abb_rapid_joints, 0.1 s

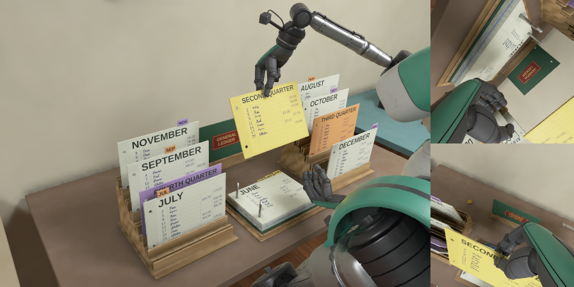R joints 111 44 -77 85 94 -94 64, 539 -153 368, -29 38 -88, 90 -20 -39, 0, tips 16 41 124, 24 53 125, 7 52 124, -10 43 56, -22 42 51. L joints 42 2 -96 101 -51 -79 -103, 379 -197 154, 74 -38 55, -56 10 82, 34, tips 15 -22 124, 21 -71 125, 4 -72 126, -13 -72 122, -28 -74 109. Torso joints 258. Base. Camera -27 659 738, 60 -64 -48, -72 -69 2
T_ROB_R: MoveAbsJ [111.1,44.1,-76.7,84.7,94.3,-93.9,64.4], vmax, fine, tool0;
T_ROB_R: g_MoveTo 0.0;
T_ROB_R: Set_thumb [15.8,40.8,123.9];
T_ROB_R: Set_index [23.7,53.2,125.0];
T_ROB_R: Set_middle [6.7,52.3,124.4];
T_ROB_R: Set_ring [-9.8,43.3,55.6];
T_ROB_R: Set_little [-22.1,42.1,50.5];
T_ROB_L: MoveAbsJ [41.8,1.6,-95.5,100.8,-50.7,-78.9,-103.0], vmax, fine, tool0;
T_ROB_L: g_MoveTo 34.1;
T_ROB_L: Set_thumb [15.2,-22.3,124.4];
T_ROB_L: Set_index [21.2,-71.0,125.1];
T_ROB_L: Set_middle [4.4,-71.8,125.5];
T_ROB_L: Set_ring [-12.8,-71.9,121.8];
T_ROB_L: Set_little [-27.6,-73.7,108.9];
Set_torso [257.8];
Set_base [0.0,0.0,0.0];

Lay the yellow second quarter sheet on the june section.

T_ROB_R: MoveAbsJ [110.5,45.9,-77.1,86.0,100.3,-97.4,66.1], vmax, fine, tool0;
T_ROB_R: g_MoveTo 0.5;
T_ROB_R: Set_thumb [19.5,70.3,108.6];
T_ROB_R: Set_index [19.8,37.8,117.2];
T_ROB_R: Set_middle [4.9,39.3,116.6];
T_ROB_R: Set_ring [-9.9,43.5,55.6];
T_ROB_R: Set_little [-21.8,42.1,50.5];
T_ROB_L: MoveAbsJ [44.2,4.5,-97.6,100.0,-59.0,-78.7,-98.2], vmax, fine, tool0;
T_ROB_L: g_MoveTo 33.5;
T_ROB_L: Set_thumb [15.3,-22.4,124.4];
T_ROB_L: Set_index [21.2,-70.8,124.9];
T_ROB_L: Set_middle [4.4,-71.6,125.5];
T_ROB_L: Set_ring [-12.7,-71.8,122.0];
Set_base [0.0,0.1,0.0];
